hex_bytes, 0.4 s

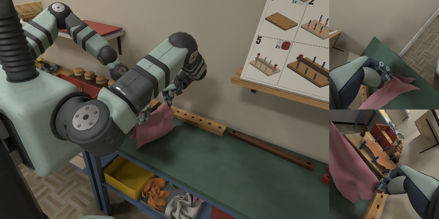R 25 564 845, 0 100 1, -82 0 58, 0, tips 13 33 106, 18 42 106, 4 40 106, -11 39 102. L -85 543 678, 0 100 -1, -84 0 55, 0, tips 14 -35 102, 23 -42 104, 4 -39 106, -11 -38 102. Base. Camera 694, 1 58 81, 100 -2 0

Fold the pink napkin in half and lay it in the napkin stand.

7E881F6B78028067B8FFF8008008008008008008008008008008008007F381574E800800800FFF800800800800800800800800800800800800800800800
